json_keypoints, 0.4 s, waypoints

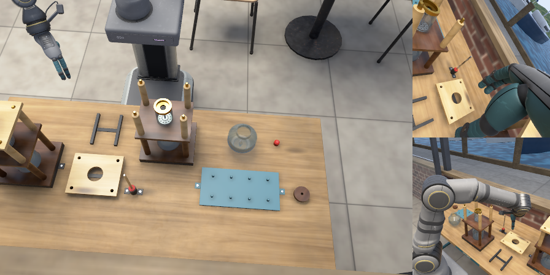R 473 -134 378, 2 0 -100, 86 50 2, 66, tips 12 0 105, 18 79 106, 3 79 106. Base. Camera 1097 329 1206, -45 0 -90, -6 100 3
{"arm": {"points": [469.9, -134.5, 497.7, 435.5, -155.9, 376.8, 510.0, -112.7, 378.7], "thumb": [12.4, 0.1, 104.8], "index": [17.7, 78.9, 105.9], "middle": [3.2, 78.7, 105.5]}, "base": [0.0, 0.0, 0.000]}

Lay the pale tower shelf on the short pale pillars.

{"arm": {"points": [470.0, -134.4, 497.7, 435.7, -156.0, 376.8, 510.1, -112.8, 378.6], "thumb": [12.5, 0.2, 104.9], "index": [17.7, 79.0, 105.9], "middle": [3.2, 78.9, 105.5]}, "base": [-0.6, -52.1, 0.000]}
